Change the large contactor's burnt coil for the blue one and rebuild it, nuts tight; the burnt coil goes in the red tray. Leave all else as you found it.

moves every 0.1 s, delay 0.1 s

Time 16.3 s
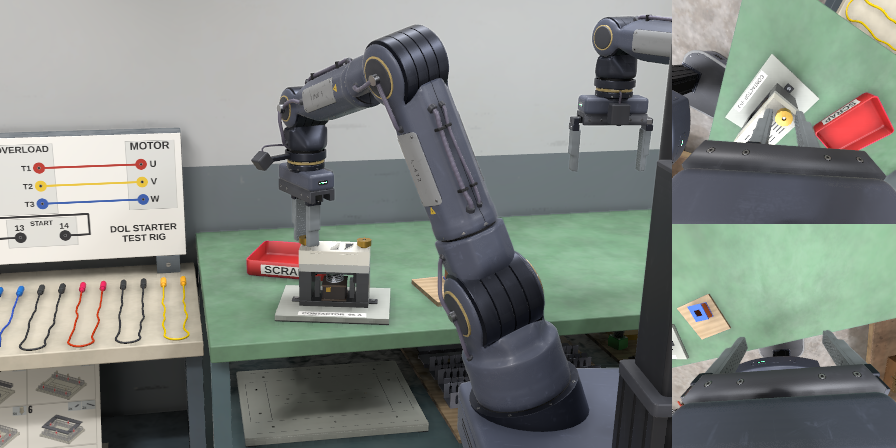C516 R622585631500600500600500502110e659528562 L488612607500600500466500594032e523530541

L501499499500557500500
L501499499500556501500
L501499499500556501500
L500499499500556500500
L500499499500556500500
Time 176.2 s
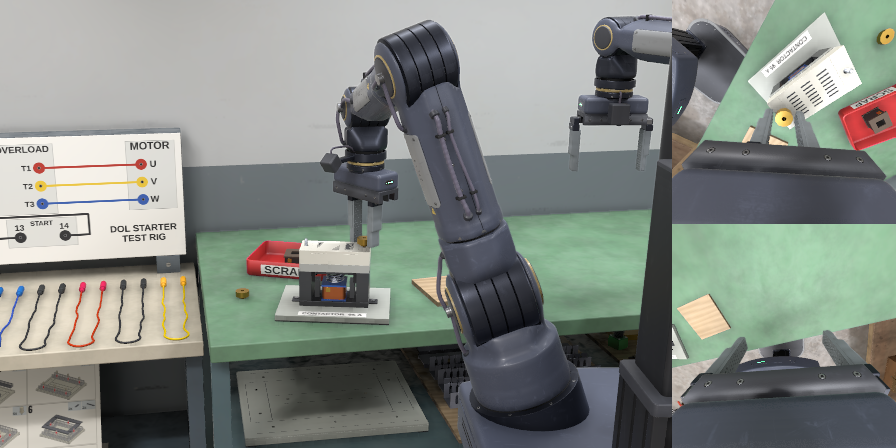C516 R622585631500600500600500502110e659527562 L513612605500600500419500559031e526528532

L501500499500446500469
L501499499500461500500
L501499499501480500500
L500499499501492500500
L501499499500498500500
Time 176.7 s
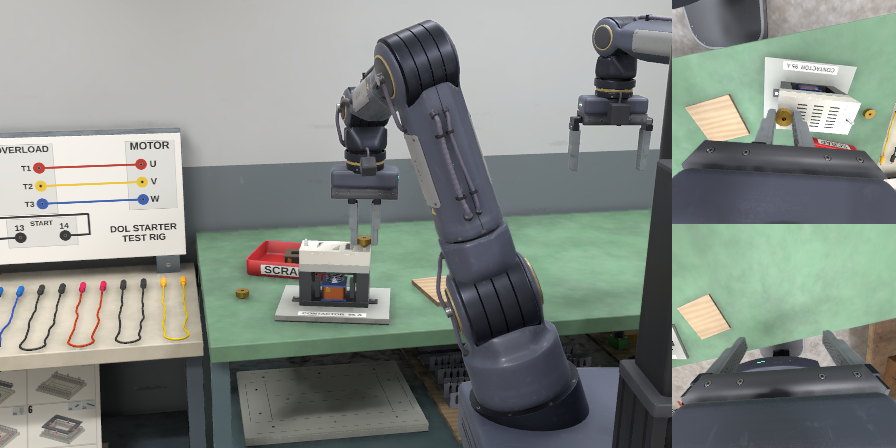C516 R622585631500600500600500503110e659527562 L513612605500600500400500505023e526528532

hold
hold
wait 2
L501499499500523500500
L501500499500546500500
L501500499500557500500
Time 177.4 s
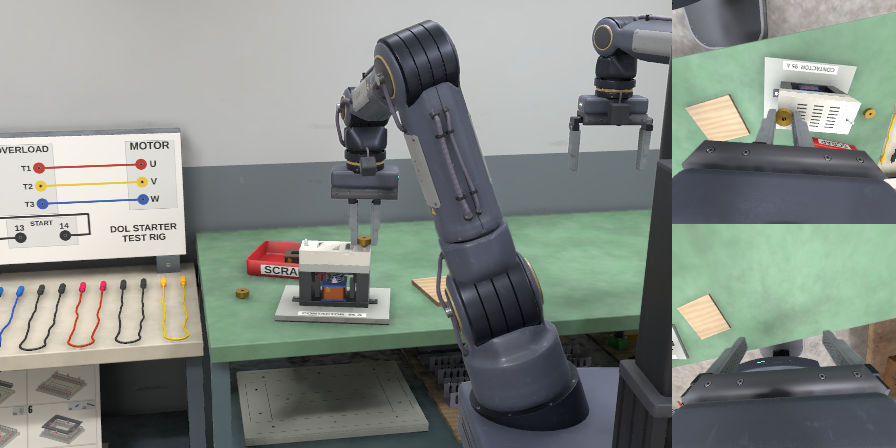C516 R622585631500600500600500503110e659527562 L513612605500600500403500526022e526528532

L501499499500557500500
L501499499500556500500
L501500499500557500500
L501500499500558500500
L501500499500558500500
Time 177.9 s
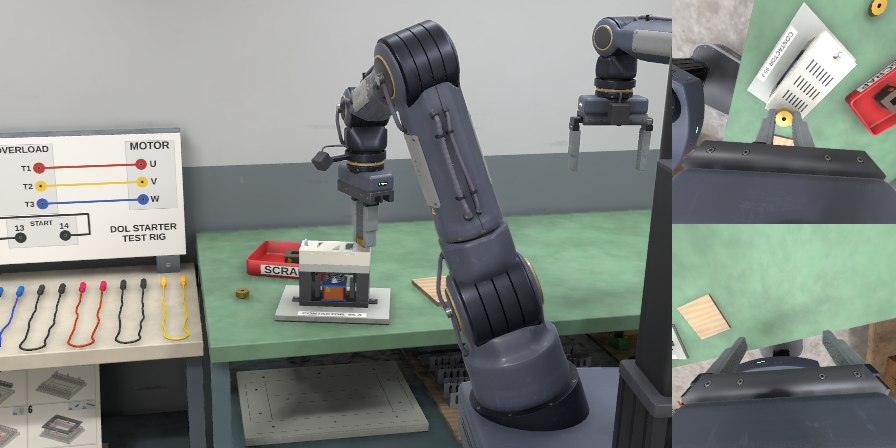C516 R622585631500600500600500503110e659527562 L513612605500600500472500596022e526528532

L501500499501557500500
L501499499501557500500
L501500499500557500500
L501500500501557500500
L501499500501558500500
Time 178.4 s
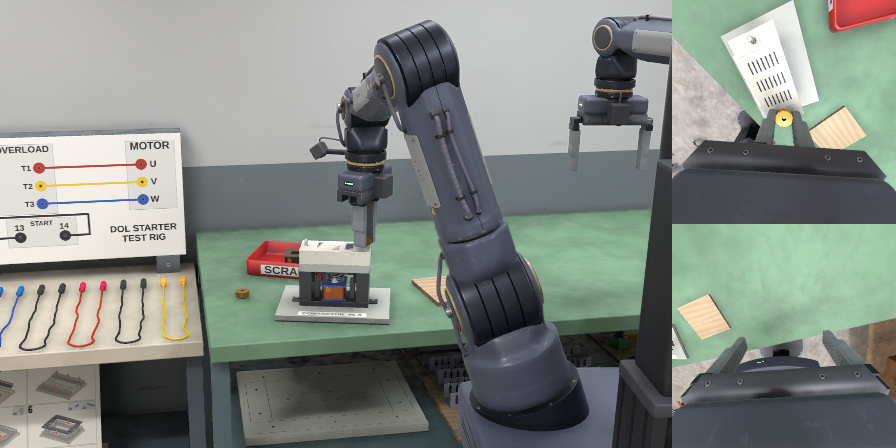C516 R622585631500600500600500503110e659527562 L513612605500600500559500581022e526528532

L501499500500558500500
L501499500501556500500
L501500500501557500500
L501500500500557500500
L501500500500556500500
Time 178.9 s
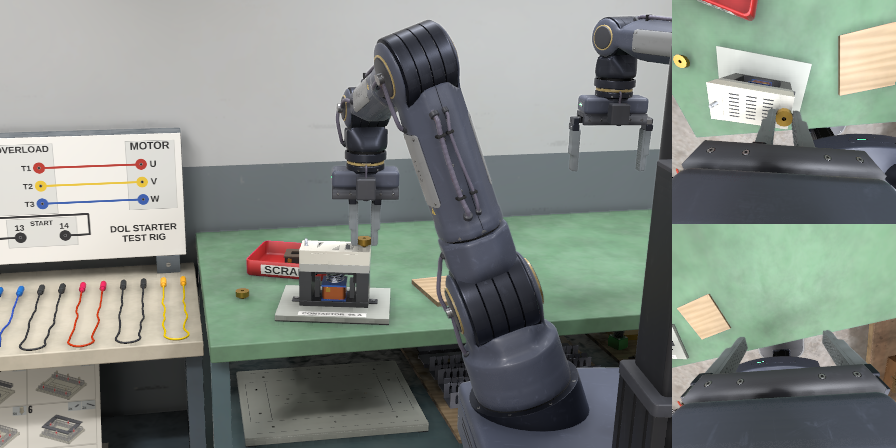C516 R622585631500600500600500503110e659527562 L513612605500600500598500480022e526528532

L502500500500557500500
L502499500500557500500
L502499500500557500500
L502500500500557500500
L502500499500558500500
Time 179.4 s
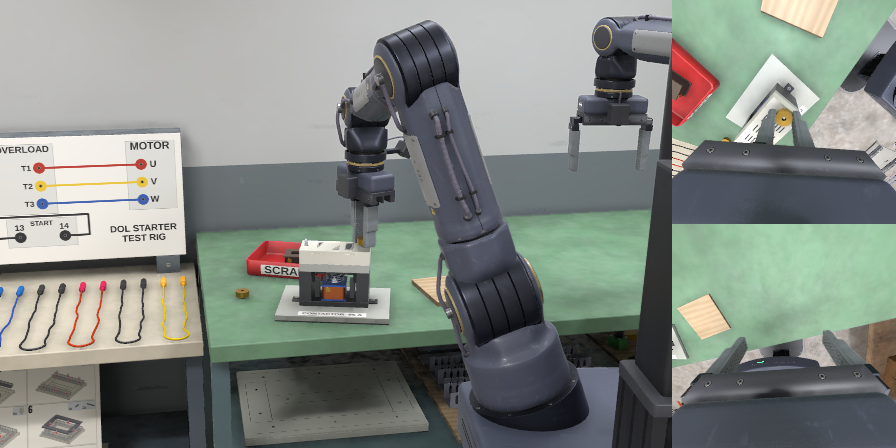C516 R622585631500600500600500503110e659527562 L513612605500600500543500410022e526528532

L502500499500558500500
L502500499500556500500
L502499499500556500500
L502500499500557500500
L502500499500554500510
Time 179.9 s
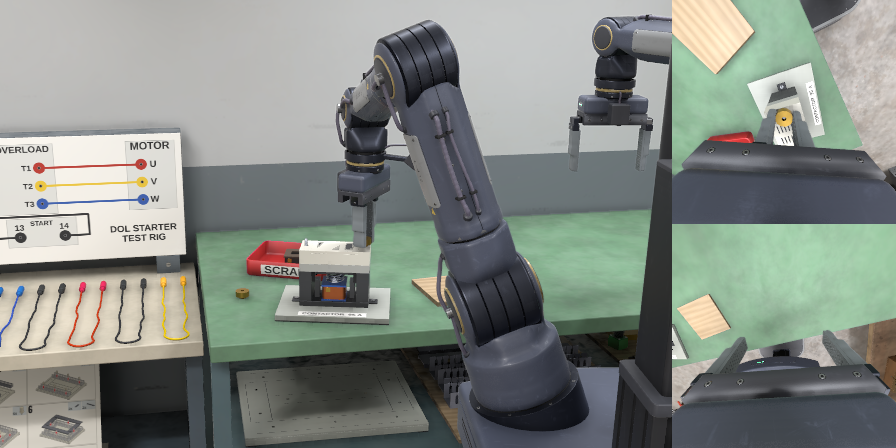C516 R622585631500600500600500502110e659527562 L513612605500600500445500416022e526528532

L502499499500539500509
hold
L502499499500485500500
L501499499500458500500
L500500499500445500500
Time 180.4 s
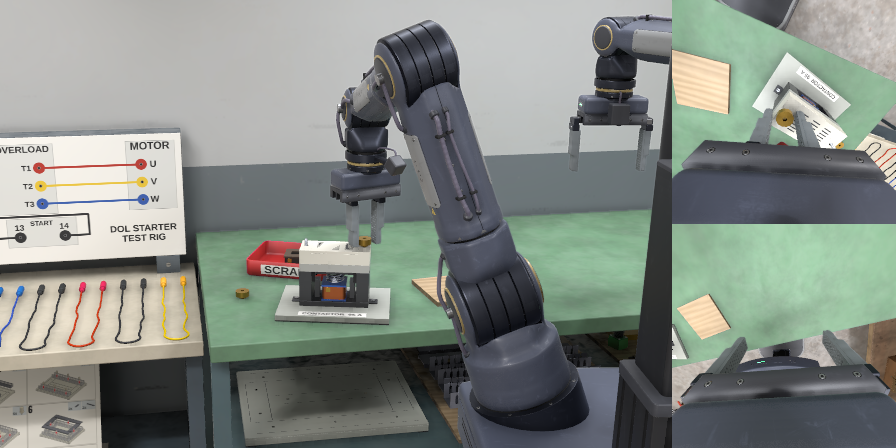C516 R622585631500600500600500502110e659527562 L513612605500600500414500450031e526528532

L500500499500443500500
L501499499500443500500
L501499499500444500500
L500499499500444500500
L500499499500443500500
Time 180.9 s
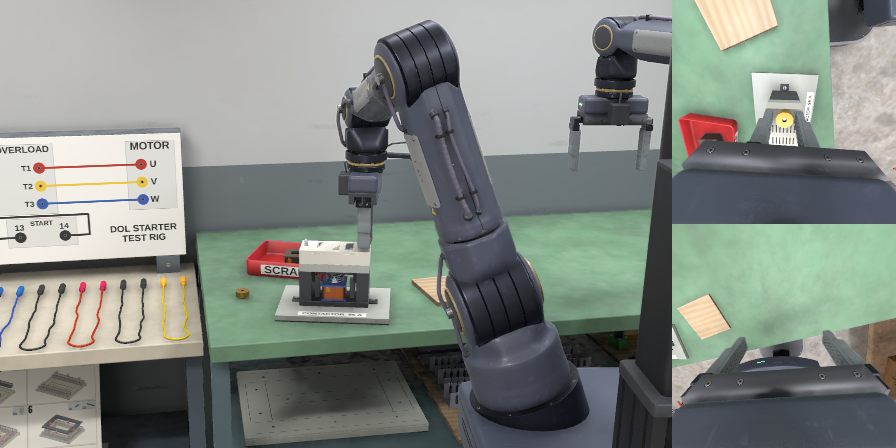C516 R622585631500600500600500502110e659527562 L513612605500600500507500400031e526528532

L501499499500443500500
L501499499500444500500
L501499499500442500500
L500499499500443500500
L500500499500444500500
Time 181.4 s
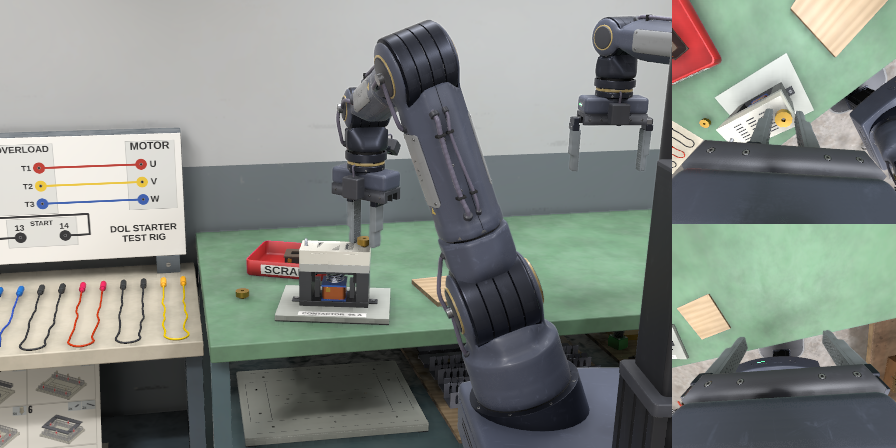C516 R622585631500600500600500503110e659527562 L513612605500600500590500455031e526528532

L501500499500444500500
L501499499500443500500
L501499499500444500500
L501499499500443500500
L501499499500444500500
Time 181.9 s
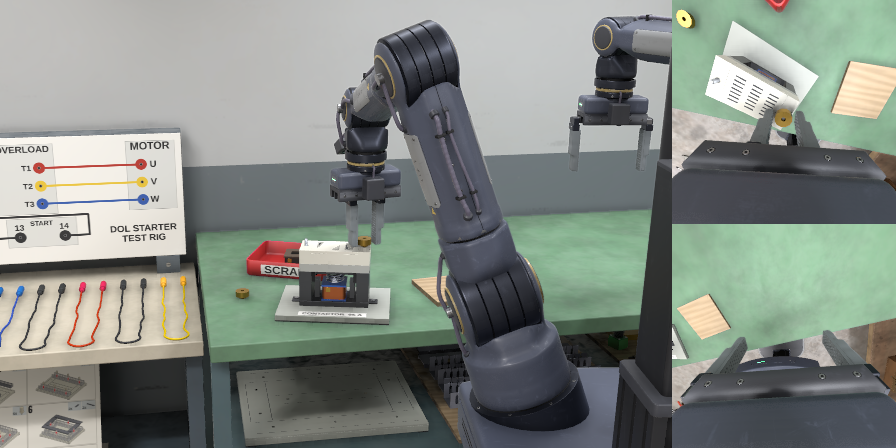C516 R622585631500600500600500503110e659527562 L513612605500600500585500553031e526528532

L500499499500443500500
L500499499501443500500
L501499499501443500500
L501499499500444500500
L501500499500444500500
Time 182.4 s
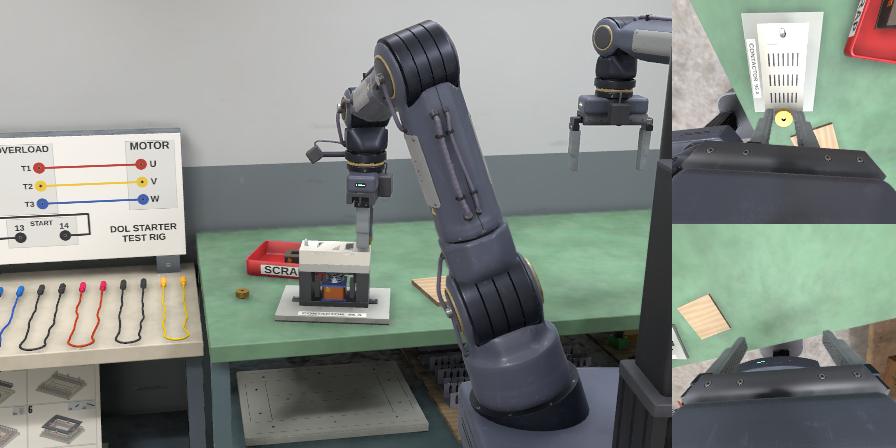C516 R622585631500600500600500503110e659527562 L513612605500600500499500600031e526528532

L501500499500443500500
L500499499500443500500
L500499499500444500500
L501499499500443500500
L501499499500446500469
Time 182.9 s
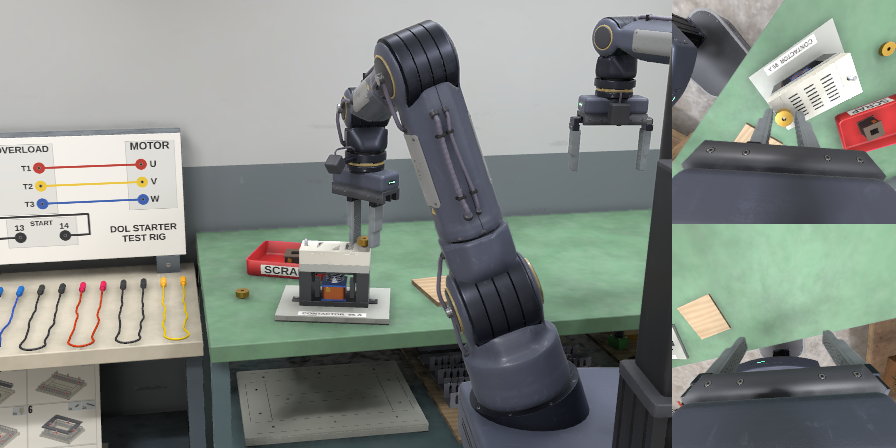C516 R622585631500600500600500503110e659527562 L513612605500600500419500559031e526528532

L501499499501463500500
L500499499501479500500
L501499499500492500500
hold
hold
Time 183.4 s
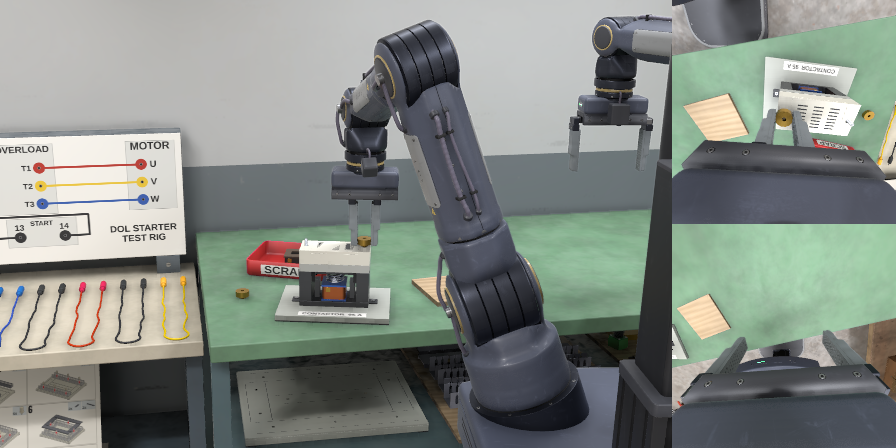C516 R622585631500600500600500503110e659527562 L513612605500600500400500504023e526528532

hold
hold
L501499499500523500500
L501499499500546500500
L501499499500556500500
L501499499500557500500
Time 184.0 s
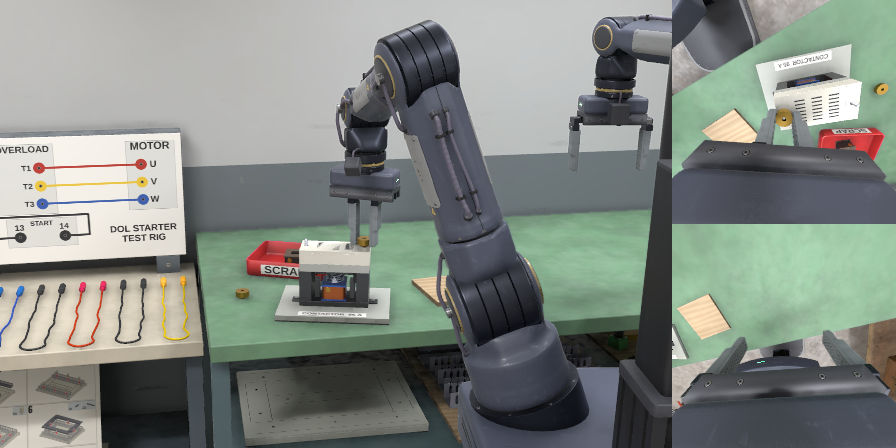C516 R622585631500600500600500503110e659527562 L513612605500600500411500545023e526528532

L501499499500557500500
L501499499500557500500
L501499499500557500500
L501499499500557500500
L501499499500556500500
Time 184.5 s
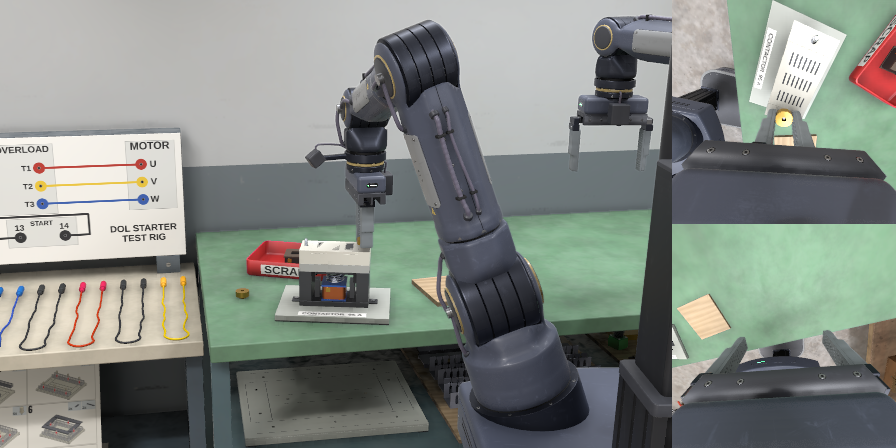C516 R622585631500600500600500503110e659527562 L513612605500600500503500600023e526528532

L501499499500556500500
L501499499500557500500
L501499499500557500500
L501499499501556500500
L501499499501557500500
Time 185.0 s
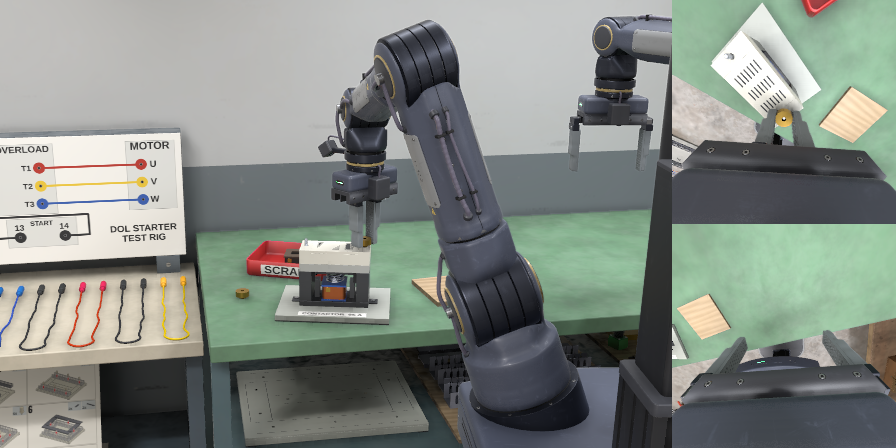C516 R622585631500600500600500503110e659527562 L513612605500600500581500558023e526528532

L501499499501557500500
L501499499501556500500
L501499500501556500500
L501499500501557500500
L502499499501557500500
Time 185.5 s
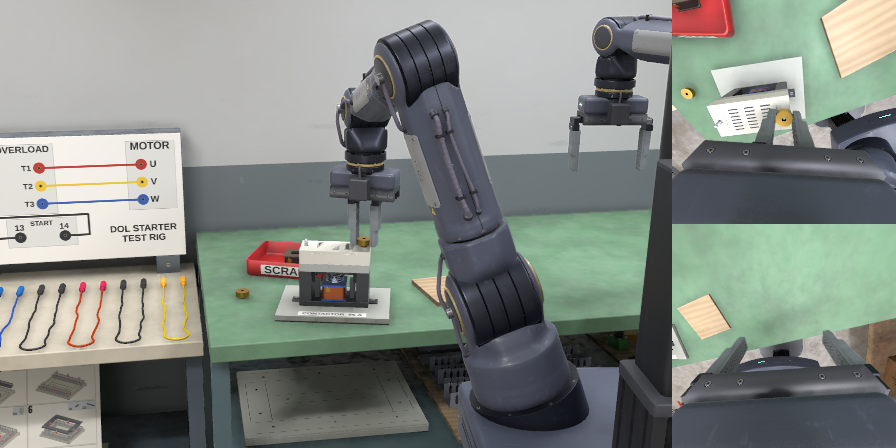C516 R622585631500600500600500503110e659527562 L513612605500600500587500451023e526528532

L502499499500556500500
L502499499500556500500
L502499499500557500500
L502499499500556500500
L502499499500558500500
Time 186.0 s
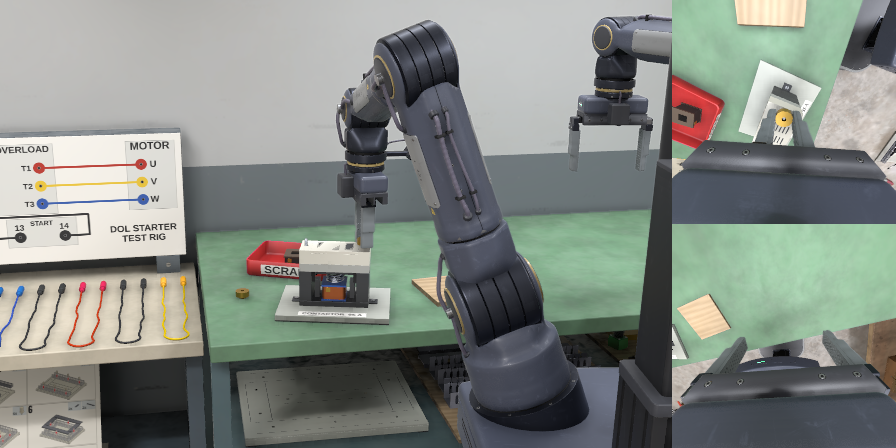C516 R622585631500600500600500503110e659527562 L513612605500600500504500400023e526528532

L502499499500558500500
L502499499500557500500
L502499499500556500500
L502499499500554500510
L502499499500539500509
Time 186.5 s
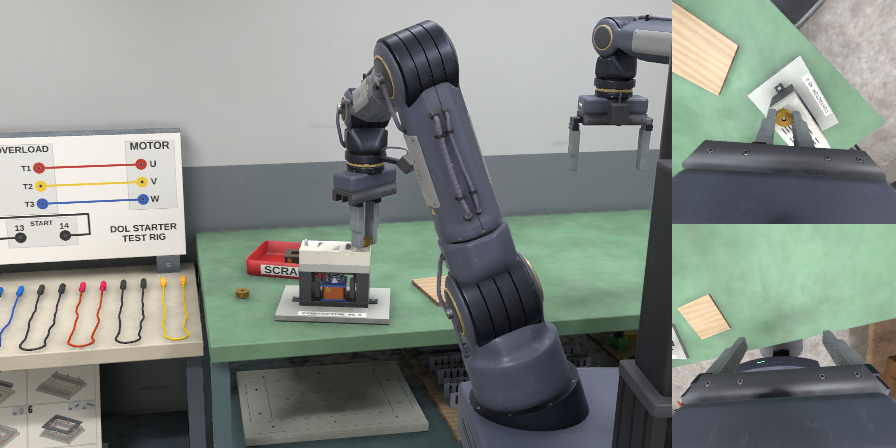C516 R622585631500600500600500503110e659527562 L513613605500600500417500444023e526528532

hold
L502499499500484500500
L502499499500458500500
L501499499500446500500
L500500499500444500500
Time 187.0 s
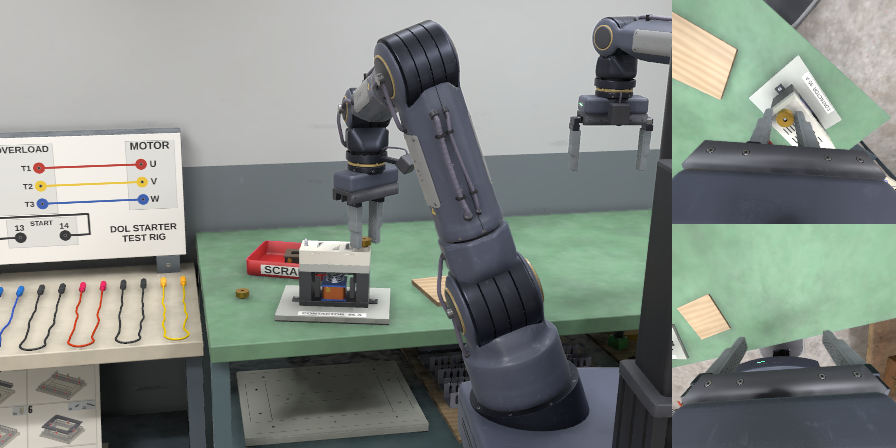C516 R622585631500600500600500502110e659527562 L513612605500600500431500427032e526528532

L500500499500442500500
L500499499500444500500
L501499499500443500500
L501499499500442500500
L501499499500443500500
